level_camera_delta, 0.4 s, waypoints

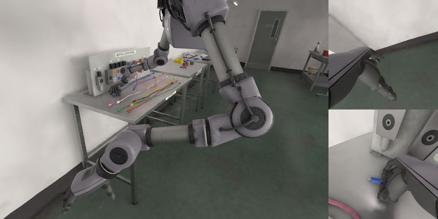R -369 543 1288, -8 93 -35, -94 4 35, 10, tips 15 28 108, 22 64 110, 5 44 75, -11 40 66, -27 38 60. L -191 478 347, 0 100 0, 100 0 6, 96, tips 15 12 123, 26 -105 124, 5 -106 125, -16 -106 122, -40 -102 103. Base. Camera 542, 2 45 90, 100 -5 0

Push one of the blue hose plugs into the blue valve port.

R500504501500500500495t500505499i499495500m500500500r500500500l500500500 L500500500 B500500500
